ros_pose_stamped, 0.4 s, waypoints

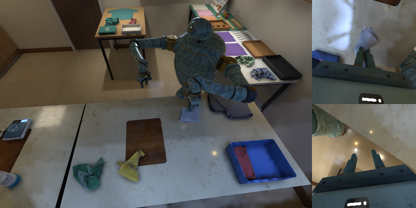R 459 -241 150, 0 0 -100, 100 1 0, 44. L 501 207 246, 10 9 -99, -69 -71 -13, 8. Base. Camera 1047 376 981, -47 -39 -79, -64 77 -1
right_pose: {position: {x: 0.4586, y: -0.2410, z: 0.1495}, orientation: {x: 0.703, y: 0.711, z: 0.000, w: 0.001}}
right_gripper: {position: 0.0441}
left_pose: {position: {x: 0.5014, y: 0.2067, z: 0.2464}, orientation: {x: -0.925, y: 0.373, z: -0.029, w: 0.060}}
left_gripper: {position: 0.0079}
base: {forward: 0.0000, left: 0.0000, turn_left: 0.000}

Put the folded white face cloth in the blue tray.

right_pose: {position: {x: 0.4586, y: -0.2409, z: 0.1496}, orientation: {x: 0.703, y: 0.711, z: 0.000, w: 0.001}}
left_pose: {position: {x: 0.4583, y: 0.3590, z: 0.2564}, orientation: {x: -0.920, y: 0.382, z: -0.035, w: 0.083}}
left_gripper: {position: 0.0043}
base: {forward: 0.0000, left: 0.0001, turn_left: 0.000}
